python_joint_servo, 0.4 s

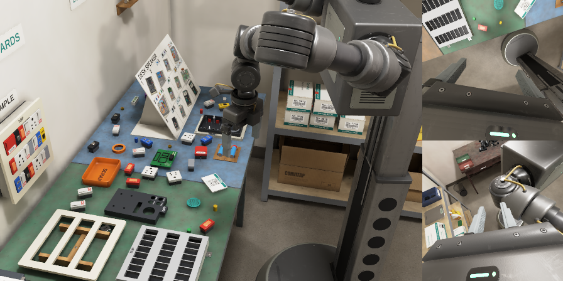R joints 99 -8 42 128 22 98 77, 140 -354 651, -67 42 -61, 49 87 5, 34. L joints 122 37 -122 135 -64 10 140, 400 255 325, 0 0 -100, -68 -73 0, 110. Torso joints 883. Base. Camera 487 1303 1045, 0 -83 -56, -100 -1 2
right.servo_j([1.729, -0.142, 0.729, 2.242, 0.388, 1.717, 1.347])
right.gripper.move(0.034)
left.servo_j([2.134, 0.646, -2.136, 2.352, -1.117, 0.178, 2.444])
left.gripper.move(0.110)
torso.move(0.883)
base.move(0.000, 0.000, 0.000)

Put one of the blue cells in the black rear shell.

right.servo_j([1.416, 0.388, 0.086, 2.246, 0.266, 1.729, 0.649])
left.servo_j([2.136, 0.646, -2.135, 2.353, -1.118, 0.179, 2.447])
